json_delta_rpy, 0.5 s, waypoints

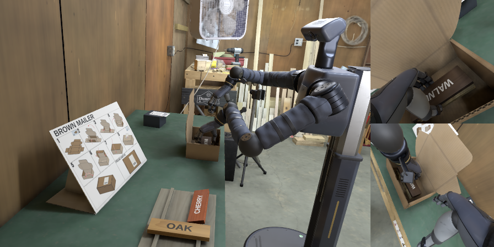R 480 -208 173, -8 -6 -99, 82 56 -10, 96, tips 15 -12 123, 21 106 124, 4 106 125, -13 107 121, -28 104 102. L 530 -11 39, 0 0 -100, -100 -6 0, 48, tips 15 -15 124, 21 -78 125, 4 -78 125, -13 -78 122, -28 -88 110. Base. Camera 417 1315 579, 16 -94 -31, -98 -19 6

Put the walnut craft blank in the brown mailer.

{"right": {"position": {"x": -0.1, "y": 0.1, "z": 0.2}, "thumb": {"thumb_x": 0.0, "thumb_y": -0.2, "thumb_z": 0.5}, "index": {"index_x": 0.2, "index_y": 0.1, "index_z": 0.5}, "middle": {"middle_x": 0.1, "middle_y": 0.2, "middle_z": 0.0}, "ring": {"ring_x": 0.1, "ring_y": 0.2, "ring_z": -0.1}, "little": {"little_x": -0.5, "little_y": 0.3, "little_z": 0.0}}, "left": {"position": {"x": 0.3, "y": -0.3, "z": -8.7}, "rotation": {"roll": -0.1, "pitch": 0.0, "yaw": 0.0}, "grip": 0.35, "thumb": {"thumb_x": 1.8, "thumb_y": -35.0, "thumb_z": -10.0}, "index": {"index_x": -1.1, "index_y": 19.7, "index_z": -4.0}, "middle": {"middle_x": -0.2, "middle_y": 11.8, "middle_z": -2.9}, "ring": {"ring_x": 0.7, "ring_y": 5.1, "ring_z": -0.8}, "little": {"little_x": -0.1, "little_y": -1.1, "little_z": 0.0}}}
